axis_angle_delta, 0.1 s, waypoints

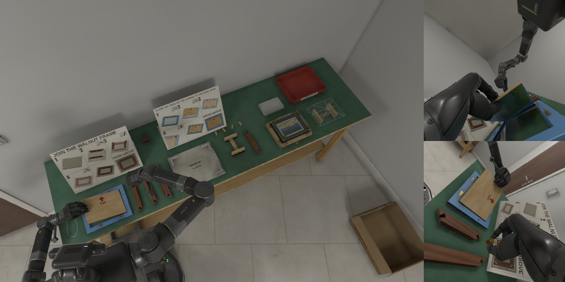R 430 -235 133, 30 -5 -95, 18 98 0, 4, tips 15 33 124, 16 58 126, 6 45 63, -10 43 56, -22 42 51. L 404 64 95, -5 -93 -36, 2 36 -93, 0, tips 15 -32 124, 21 -48 125, 6 -47 123, -12 -46 121, -27 -49 109. Base. Camera -244 -359 1709, 41 -21 -89, -43 -90 1

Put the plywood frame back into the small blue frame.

right position: 0.1 -0.1 0.0; gripper: 0.0; thumb: 0.1 1.4 -0.4; index: 0.3 -1.5 -0.5; middle: 0.0 0.0 0.0; ring: 0.0 0.0 0.0; little: 0.0 0.0 0.0
left position: 0.0 0.7 -3.1; rotation: 1.00 -0.06 -0.02 8.7; thumb: 0.4 -3.0 -1.2; index: -0.2 1.6 -0.7; middle: 0.0 1.0 -0.6; ring: 0.1 0.3 -0.1; little: 0.0 0.0 0.0
base: 0.0 0.1 0.0
